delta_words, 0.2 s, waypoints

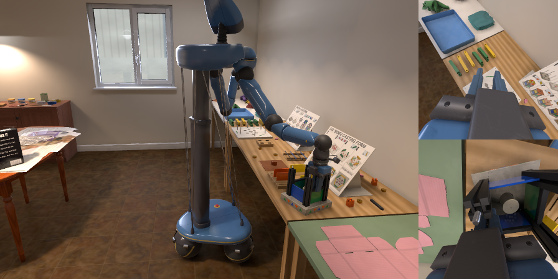R 507 613 1140, 0 100 -1, -44 1 90, 11. L 324 328 2434, 46 65 61, 80 0 -61, 26. Base. Camera 1523, 0 31 95, 100 -1 0

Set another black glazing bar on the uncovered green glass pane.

R right 0 tipaway 0 open 15 L right 0 tipnear 1 B500499500
